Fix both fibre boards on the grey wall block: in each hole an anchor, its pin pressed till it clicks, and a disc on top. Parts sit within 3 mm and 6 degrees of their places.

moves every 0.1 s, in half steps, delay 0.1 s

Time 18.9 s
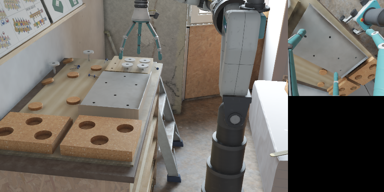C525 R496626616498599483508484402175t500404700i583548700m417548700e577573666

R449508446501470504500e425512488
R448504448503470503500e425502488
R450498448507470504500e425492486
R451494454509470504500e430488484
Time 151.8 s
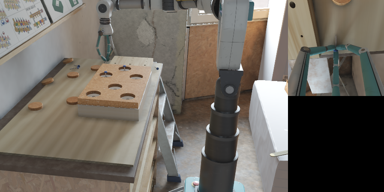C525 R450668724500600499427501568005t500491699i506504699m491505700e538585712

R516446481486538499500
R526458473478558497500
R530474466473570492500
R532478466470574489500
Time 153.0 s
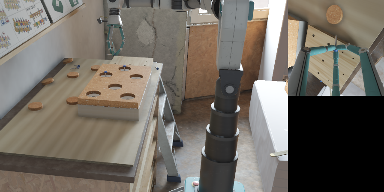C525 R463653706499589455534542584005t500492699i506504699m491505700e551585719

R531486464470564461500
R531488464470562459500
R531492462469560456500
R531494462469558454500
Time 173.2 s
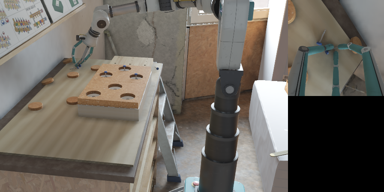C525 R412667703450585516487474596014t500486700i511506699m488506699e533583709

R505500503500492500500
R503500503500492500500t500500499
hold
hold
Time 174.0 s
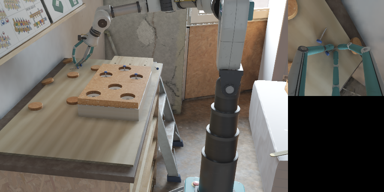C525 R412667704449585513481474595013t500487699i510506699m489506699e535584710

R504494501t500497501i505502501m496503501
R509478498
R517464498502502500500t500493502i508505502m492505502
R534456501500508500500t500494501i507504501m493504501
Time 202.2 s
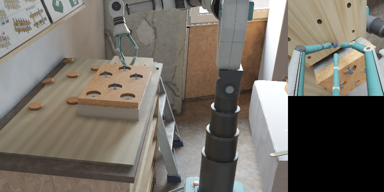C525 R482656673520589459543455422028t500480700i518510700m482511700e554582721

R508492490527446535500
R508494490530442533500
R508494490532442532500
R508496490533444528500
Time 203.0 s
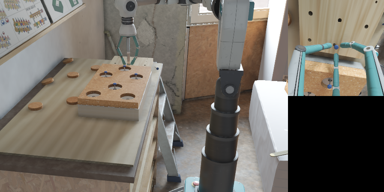C525 R483655673501600497590498456028t500480700i518510700m482511700e557577722

R502498498502498500500
hold
hold
R502508498
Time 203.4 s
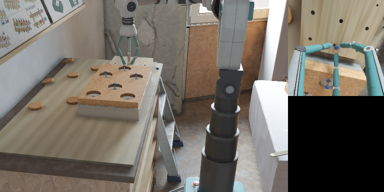C525 R483655673500600500592500460028t500480700i518510700m482511700e556577722

R503518497
R503526497500502500500
R503524497
R502516498
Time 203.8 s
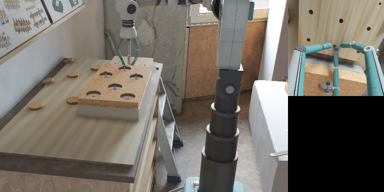C525 R483658673500600500591500460028t500480700i518510700m482511700e556578722

hold
hold
R503498497t500503500i497498500m502498500
Rt500505500i495497500m504497500
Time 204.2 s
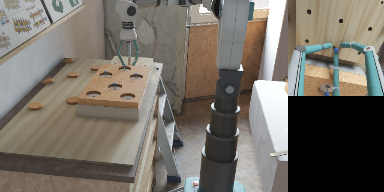C525 R483660673500600500591500459028t500480700i518510700m482511700e556579722

Rt500505500i495497500m504497500
Rt500501499i498499499m501499499
Rt500506498i493496497m507496497
Rt500510497i488493495m512493496
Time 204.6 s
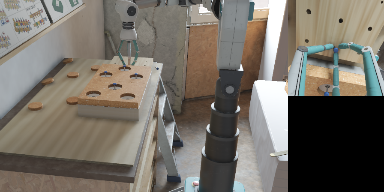C525 R483660673500600500591500459018t500485699i513507699m486508699e556579722

Rt500511497i486492495m513493496
Rm509495497
R500496498t500505499i495497499m505497499
R494496501t500503500i499499500m502499500
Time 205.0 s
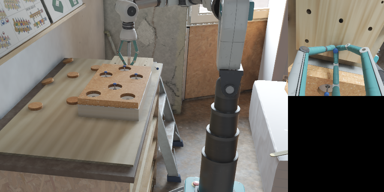C525 R483660673500600500591500459001t500491697i505503696m494503697e556579722

R487496503t500504499i498498499m503498499
R489498504t500506498i493495497m507495497
Rt500507498i492495497
Rt500508498i491494497m508494497
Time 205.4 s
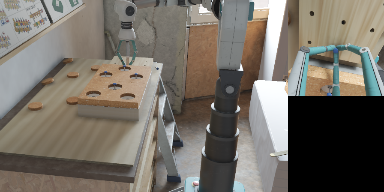C525 R481660674500600500591500459001t500492698i505503697m494504697e555579721

hold
hold
Rm508494496
hold
R500492498
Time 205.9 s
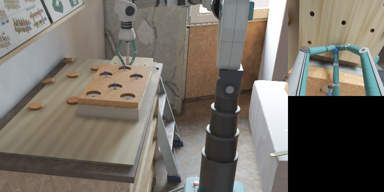C525 R481660674500600500591500459000t500492698i504503698m494503698e555579721

R500472498
R502448498
R505436503
R508438510
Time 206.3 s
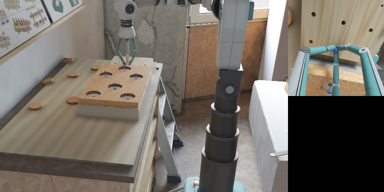C525 R481658674500600500591500459000t500492698i505503698m495503697e556578722

R508458510
hold
hold
hold
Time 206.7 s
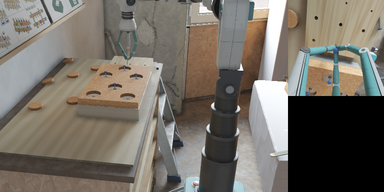C525 R482649676500600500591500459000t500492698i504503698m495503697e557575723

R499472487500494500500t500508497i492493496m508493496
R494448470500486500500e481480494
R482440433500468500500
R474450396500452500500
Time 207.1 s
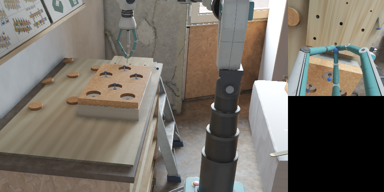C525 R481645674500600500593500462000t500492698i505503698m495503697e556574722

R465464369500438500500
R463470363500434500500
R463476361500432500500
R463482361500432500500
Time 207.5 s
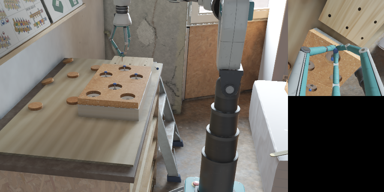C525 R476639657500600500599500489000t500492698i505503698m494503697e540572714

R463490361500432500500
R463498361500432502500
R465502361500434502500e414496407
R465504361500434502500
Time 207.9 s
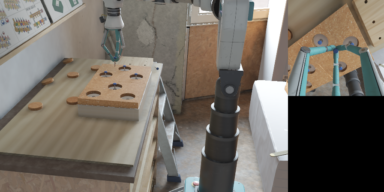C525 R468636630500600500593500536000t500492698i505503698m494503697e521573700

R463504361500432500500
R461504360498432502500
R463504361498432502500
R465504361500432502500
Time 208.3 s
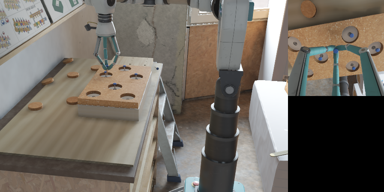C525 R461637606501600500571499571000t500492698i505503698m494503697e507572681

R465504361500432502500i493493496m507493497
R466508366500436502500
R472518394500448502500
R483528427500464502500
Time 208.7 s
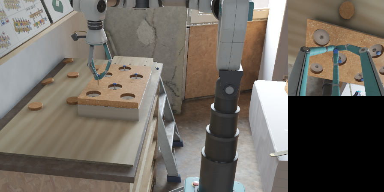C525 R454638581501600500536500593000t500492698i505502697m494503698e497572658

R492524463
R499512485498492502500
hold
R502498498
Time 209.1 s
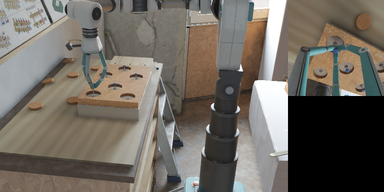C525 R451643572500600500521500598000t500492698i505502697m494503698e495573649

hold
R500500498
R500508498
R500518498
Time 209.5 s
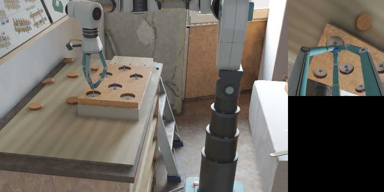C525 R451643572500600499520501598000t500492698i505502697m494503698e495574650

R503524497
R503522497
R503514497
hold
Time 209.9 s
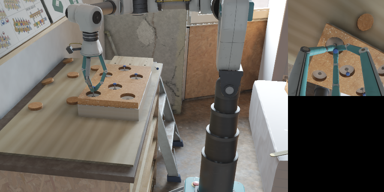C525 R451646572500600499520501598000t500492698i505502697m494503698e495575650

hold
hold
R502508498
R503516497
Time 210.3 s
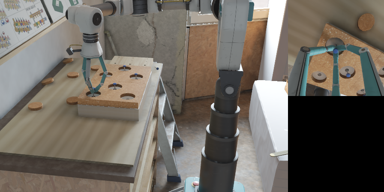C525 R451647572500600499520501598000t500492698i505502697m494503698e495576650

hold
R501506496
R500500498
hold
hold
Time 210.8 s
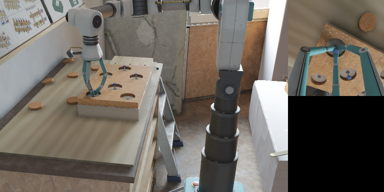C525 R451650572500600499520501598000t500492698i505502697m494503698e495577649

Rt500504498i496497498m504496498
Rt500501500i500500501m500500501
Rt500499500i501500500m499501500
Rt500499500i501501500m498501500
Rt500498500i502501499m498501499
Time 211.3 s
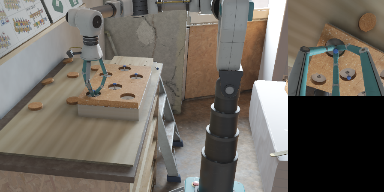C525 R451650572500600499520501598003t500491699i506503698m493503698e495577650

Rt500497500i503501500m498501500
Rt500495501i506503501m495503501
Rt500495500i506504501m495503501
Rt500496500i505504501m495503501
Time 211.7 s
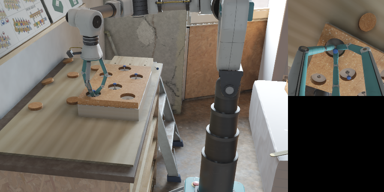C525 R451650572500600499520501598010t500487699i509504698m490505698e495577650

Rt500498501i503502501
Rt500499501
hold
hold
R505468503
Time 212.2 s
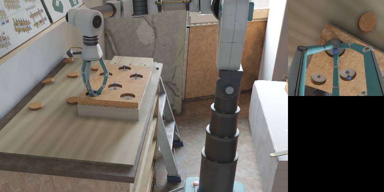C525 R451650572500600499520501598020t500483700i514508699m486508699e495577650

R512438513
R524410538
R542402562
R553402585502502498500
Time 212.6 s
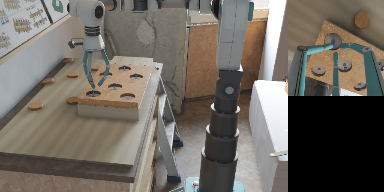C525 R454639576499600499520501598020t500483700i514508699m486508699e496573653

R561408595502506498500
R567426605502516498500
R572448612500528500500
R576480619500542500500
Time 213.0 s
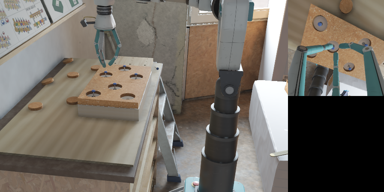C525 R464624593499600500526500597020t500483700i514508699m486508699e501566670

R578508622500552502500
R576530619502560502500
R575540617500564502500
R575544617500564502500
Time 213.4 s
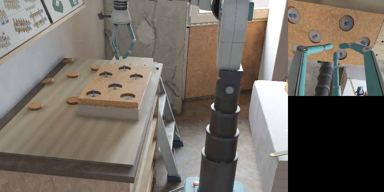C525 R478626615497600500555502583020t500483700i514508699m486508699e514567692

R575546617500564502500
R575546617500564502500
R575546615500566502500
R575546615498566502500e646508581
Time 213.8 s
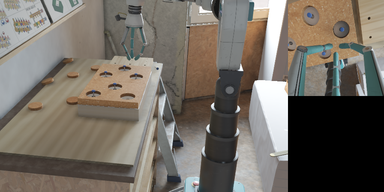C525 R491635636495600500583504555020t500483700i514508699m486508699e534571711

R575546617498566502500e658502574
R575546617497564503500e670498564
R575546617497564503500e675494551
R573546616497564503500
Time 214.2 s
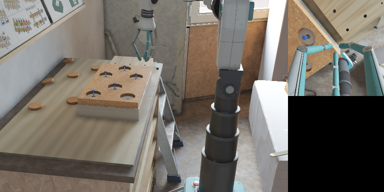C525 R504643657493600500598507518020t500483700i514508699m486508699e561572724

R573544616497564503500
R573546616495564503500
R570546612495562503500
R554548590497548503500
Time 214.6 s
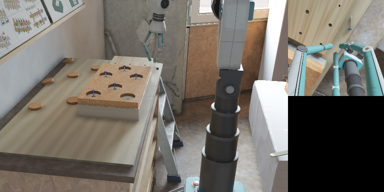C525 R515651676491600501598509483020t500483700i514508699m486508699e591570728

R531550562500530502500
R513536534
R503518513500506500500
hold
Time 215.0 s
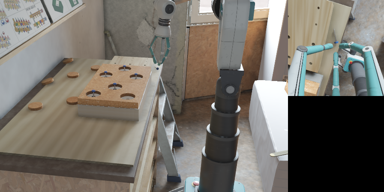C525 R522660689490600501592509461020t500483700i514508699m486508699e606566727

hold
hold
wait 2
R498514500502494500500
R497530503502490500500
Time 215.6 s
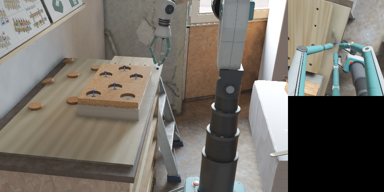C525 R522660690490600501591509460020t500483700i514508699m486508699e606566727

R496540507
R496536509500494500500
R499522506
hold
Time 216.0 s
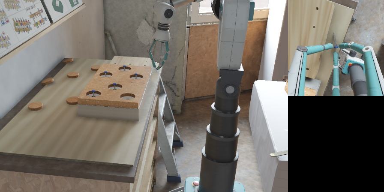C525 R521666691490600501593510465020t500483700i514508699m486508699e604567727

hold
Rt500503500i498499501m502500501
Rt500505500i496498501m503499501
Rt500505500i496498500m504498500
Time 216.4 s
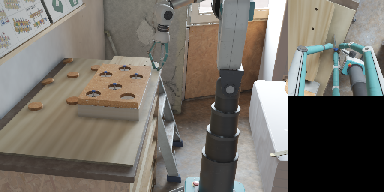C525 R521668692490600501593510465020t500484700i514508699m486508699e604567727

Rt500505500i494497500m505497500
Rt500505500i494497500m505497500
Rt500505500i495497500m504497500
Rt500500499i494497499m501499499
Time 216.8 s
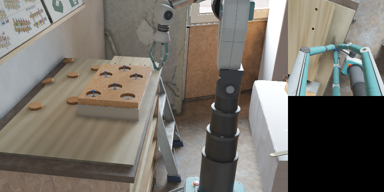C525 R521668692490600501593510465008t500490700i509505700m491506700e604567727

Rt500504498i494497497m507496497
Rt500508497i491495496m511494495
Ri492496496
Rm511494496
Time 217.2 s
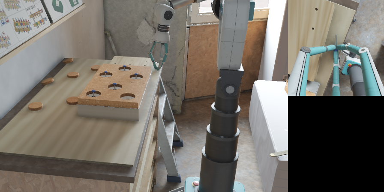C525 R521668692490600501593510465005t500491699i507504700m491505700e604567727

Rt500506498m510494496
hold
hold
R498468498495504503500
R496438501489510506500
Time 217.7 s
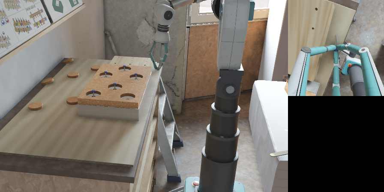C525 R521668692490600501593510465004t500493699i507504699m492505700e604567727

R486422507473520512500e564482488
R473428512455530519500e573484483
R453448516440538522500e561492485
R440468520434542522500e537500490
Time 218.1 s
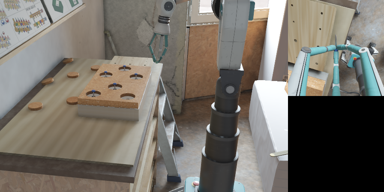C525 R518657692484598488589509455004t500493699i507504699m492505700e613565726

R434482522433540518500i492497497m509493496e513510497
R430486521431538515500
R430488519430536511500
R429488517428534509500
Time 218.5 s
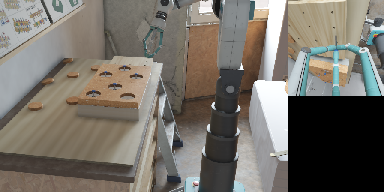C525 R506651693467584457574495433004t500493699i507504699m491505700e616565725

R429488517427532506500
R429492515427528504500
R439504507442520502500
R453516498459514501500
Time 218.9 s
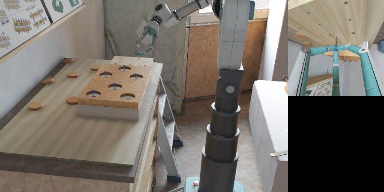C525 R493649696453557433562466429004t500493699i507504699m491505700e607569727

R473514492477508501500
hold
hold
hold
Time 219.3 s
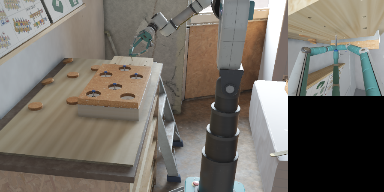C525 R486650695449543426558453433004t500493699i507504699m491505700e599572728

hold
Ri492498497m510493496
hold
R503496495
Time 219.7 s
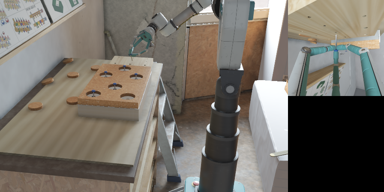C525 R486650695448543426558453433004t500493699i507504699m491505700e599572728

hold
hold
R501496496
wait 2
R498500491
